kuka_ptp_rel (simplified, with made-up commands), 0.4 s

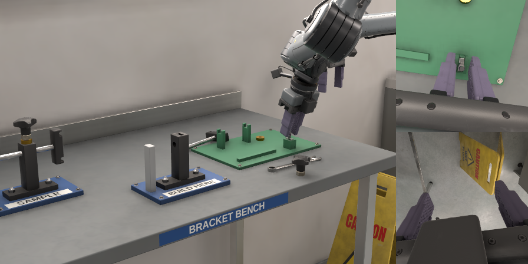R joints 23 4 9 62 1 -86 -10, 553 -335 57, 0 0 -100, 0 -100 0, 94. L joints 1 46 -44 112 -36 -58 -99, 345 208 59, 32 -5 -95, -18 -98 -1, 21. Torso joints 661. Base. Camera -630 1628 557, 65 -70 -28, -74 -68 -1

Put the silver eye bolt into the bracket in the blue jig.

L: GRIP(3.0)
